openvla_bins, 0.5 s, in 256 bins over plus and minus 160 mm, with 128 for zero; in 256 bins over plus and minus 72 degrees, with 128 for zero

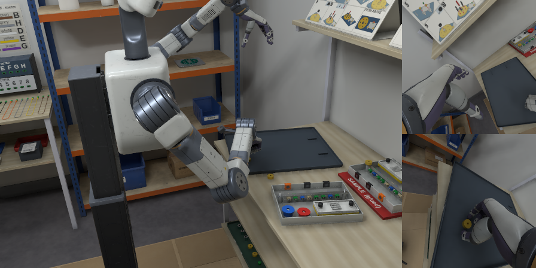R 196 102 1571, 6 90 44, 30 -43 85, 21, tips 15 21 124, 15 72 126, 6 43 74, -10 40 66, -22 39 59. L 229 -370 1518, 6 90 44, -97 15 -19, 96, tips 15 12 123, 21 -106 124, 4 -106 125, -13 -107 122, -28 -104 102. Base. Camera 814, -6 -90 -44

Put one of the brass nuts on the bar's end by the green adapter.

128 128 128 128 128 128 26 128 133 128 129 123 127 128 128 128 128 128 128 128 128 128 128 128 128 128 128 128 255 128 128 128 128 128 128 128 128 128 128 128 128 128 128 128 128 128 128
